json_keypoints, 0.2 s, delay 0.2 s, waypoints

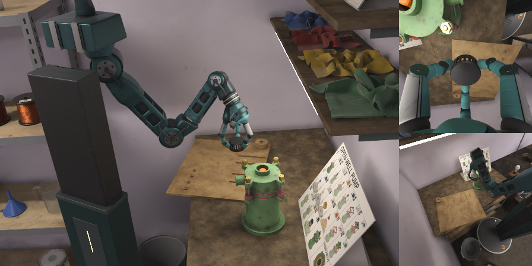R 293 -363 267, 0 1 -100, 20 98 1, 52, tips 0 -34 151, 30 17 151, -30 17 151. Base. Camera -928 -946 1041, 75 46 -47, 48 -87 -8
{"arm": {"points": [292.4, -363.3, 387.2, 285.8, -397.9, 266.9, 300.1, -327.2, 267.4], "thumb": [0.0, -34.0, 151.1], "index": [29.6, 17.1, 151.4], "middle": [-30.3, 17.5, 151.3]}, "base": [0.0, 0.0, 0.000]}

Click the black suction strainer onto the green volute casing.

{"arm": {"points": [238.2, -448.0, 414.4, 231.2, -475.5, 294.2, 246.3, -419.1, 294.6], "thumb": [0.0, 3.3, 130.9], "index": [-15.3, -9.3, 118.3], "middle": [14.6, -8.9, 118.0]}}
